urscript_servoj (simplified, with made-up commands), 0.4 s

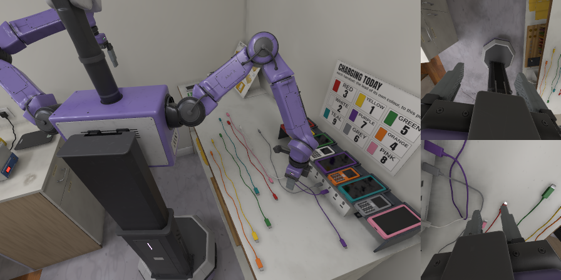R joints 151 47 -93 115 73 -42 -13, -14 -612 112, 0 -1 -100, -81 58 0, 36. L joints 156 43 60 107 97 121 -168, 388 173 488, 0 0 -100, 0 -100 0, 94. Torso joints 832. Base. Camera -519 -354 828, 73 7 -67, 2 -100 -9
right: servoj([2.6294, 0.8261, -1.6308, 2.0019, 1.2825, -0.7377, -0.2293])
right: rq_move(158)
left: servoj([2.7244, 0.7529, 1.0412, 1.8590, 1.6854, 2.1043, -2.9239])
left: rq_move(0)
set_torso([0.832])
set_base([0.000, 0.000, 0.0000])

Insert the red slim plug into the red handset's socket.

right: servoj([2.6274, 0.8144, -1.5900, 2.1318, 1.3981, -0.6472, -0.0629])
left: servoj([2.7225, 0.7528, 1.0417, 1.8602, 1.6861, 2.1016, -2.9213])
set_base([0.000, 0.000, 0.0002])
